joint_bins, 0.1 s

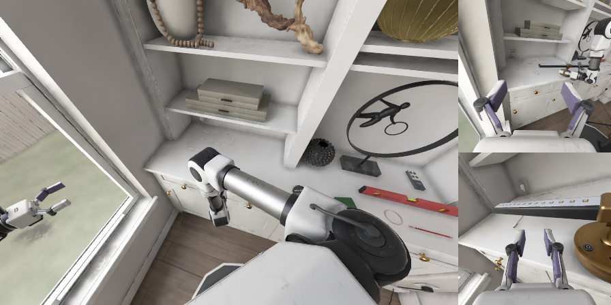R joints 81 -21 98 -140 -95 24, 556 -185 74, 93 -32 -17, -36 -90 -26, 36. L joints 102 37 64 70 -91 42, 638 369 290, 34 -94 -7, -93 -34 9, 96. Torso joints 843. Camera 127 -34 804, 59 -31 -74, -46 -89 0

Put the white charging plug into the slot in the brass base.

127 128 111 132 144 110 95 128 128 128 128 128 128 255 128
